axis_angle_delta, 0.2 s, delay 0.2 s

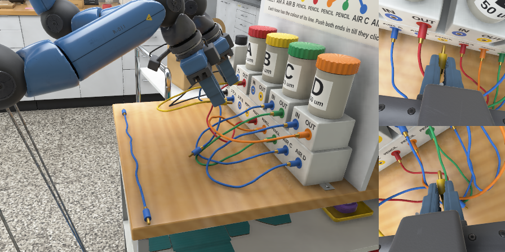R 534 -82 153, 53 -7 -85, -30 -95 -11, 11. L 626 65 143, 53 -4 -85, 4 -100 7, 11. Base. Camera 286 -693 415, 26 85 -46, 96 -27 5

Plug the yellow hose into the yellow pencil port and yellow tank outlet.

right position: 4.8 2.0 -0.1; rotation: 0.10 -0.04 0.99 13.5; gripper: 0.0
left position: 1.2 -0.4 -6.4; rotation: 0.05 0.01 -1.00 2.3; gripper: 0.0
base: 0.0 0.0 0.0
